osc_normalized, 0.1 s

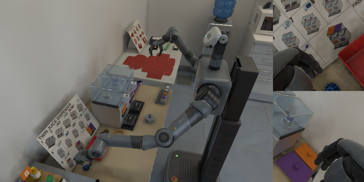R 449 -429 376, 9 2 -100, 98 18 9, 48, tips 17 14 124, 27 79 125, 6 79 125, -13 40 67. L 708 464 56, 5 1 -100, -100 5 -5, 52, tips 17 -13 123, 27 -81 125, 6 -81 125, -13 -40 67. Base. Camera 246 1094 1115, 19 -79 -59, -97 -24 1

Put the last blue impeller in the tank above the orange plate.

[0.000, 0.000, 0.000, 0.000, 0.000, 0.000, 0.00, 0.000, 0.000, 0.000, 0.000, 0.000, 0.000, 0.000, 0.000, 0.000, 0.000, 0.000, 0.000, 0.000, 0.000, 0.000, 0.000, 0.000, 0.000, -0.09, 0.000, 0.000, 0.000, 0.000, 0.000, 0.000, 0.000, 0.000, 0.000, 0.000, 0.000, 0.000, 0.000, 0.000, 0.000]
